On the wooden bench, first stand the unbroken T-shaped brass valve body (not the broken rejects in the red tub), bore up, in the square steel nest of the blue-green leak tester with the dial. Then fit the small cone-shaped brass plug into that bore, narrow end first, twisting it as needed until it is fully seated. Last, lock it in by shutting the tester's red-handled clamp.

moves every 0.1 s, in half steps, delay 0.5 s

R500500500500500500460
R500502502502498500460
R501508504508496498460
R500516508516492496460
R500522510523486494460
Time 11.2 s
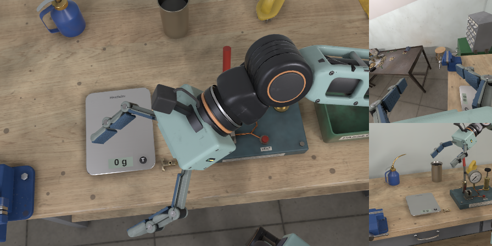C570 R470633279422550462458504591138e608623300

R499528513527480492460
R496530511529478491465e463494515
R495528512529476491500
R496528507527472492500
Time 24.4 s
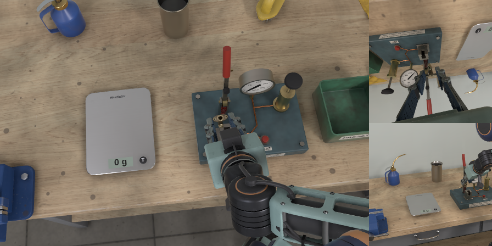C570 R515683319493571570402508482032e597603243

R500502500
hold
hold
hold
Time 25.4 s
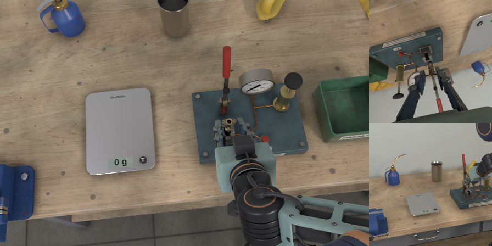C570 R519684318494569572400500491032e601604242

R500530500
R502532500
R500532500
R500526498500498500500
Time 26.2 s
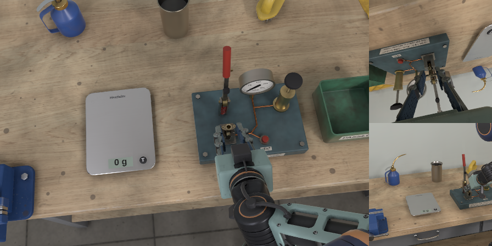C570 R519694318493567574401504488032e594601241

hold
hold
R502504500
R502502500498500499517
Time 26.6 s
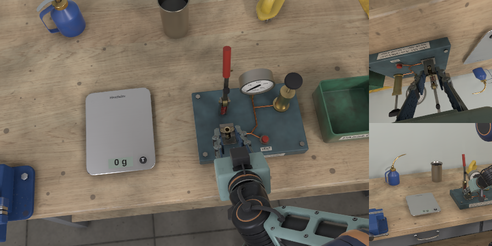C570 R519698318493566575401504488032e590600240

hold
hold
hold
R500496500
R500480500
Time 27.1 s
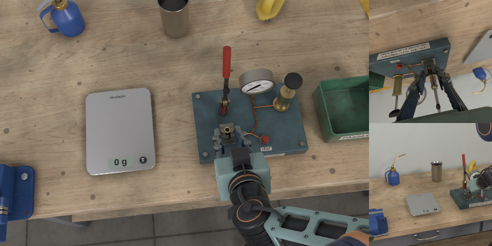C570 R519698318493566575401503488032e589599240

R500460502500498500500e542514502
R508440506498490500500e582530507
R519426512498480499500
R534422523496470499500
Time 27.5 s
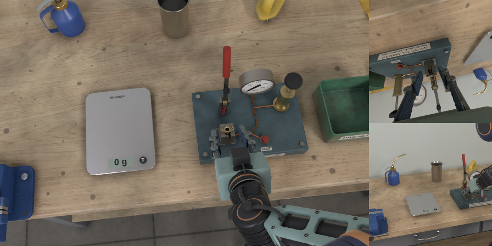C570 R519699318493567574401504488050e590600240

R540426531496466499472
R543432543498464499500
R537434551498464499500
R530440558498464499500
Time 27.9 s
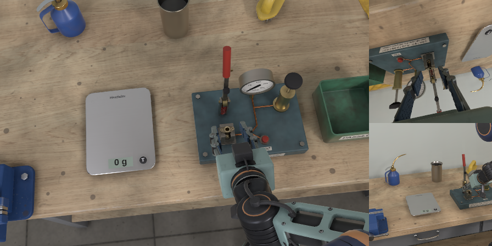C570 R519691318491567573401504484050e600603241

R524448566500464498500
R517460572500464498500
R510470578500464498500e507560581
R501486582501462498500
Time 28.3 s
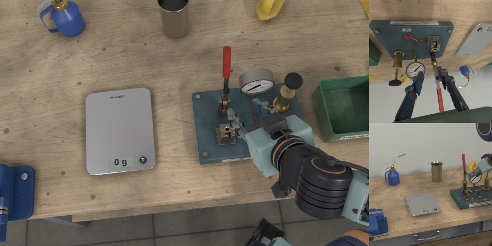C570 R526676324477570568407503464044e627621245

R493504584501464498500
R484520578502464500500
R478534571502464500500
R473548560502464501500e469566577
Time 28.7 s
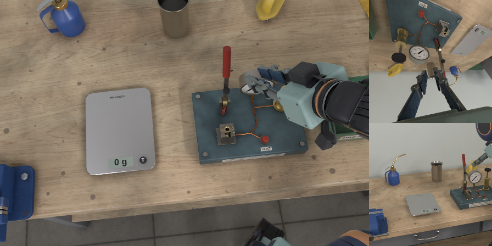C570 R533664337460572557420503440022e636635256

R468558549500464502500e467568570
R469566540500464502500e465566562
R469572532500464502500e466566554
R473574523501466504500e468566545
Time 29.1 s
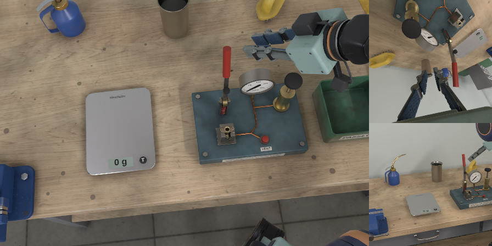C570 R532663354446573543440503420022e632648276

R477576516501468506500e470564538
R483564508501472506500e476558528
R488552503499478504500
R492540502499484502500
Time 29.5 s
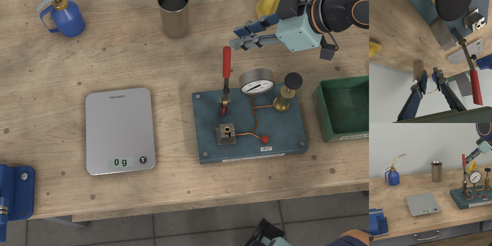C570 R525676367435572523468501405022e624662291

R496528501500490502500
R500516500500494502500
R502508500500496500500
hold
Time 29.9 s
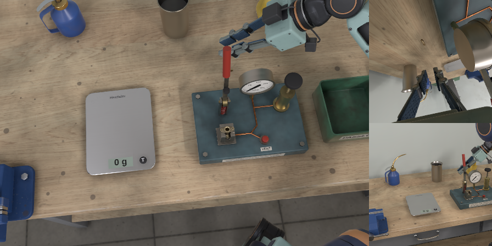C570 R521690371429570508490501401022e617675300

R500500500
hold
hold
hold
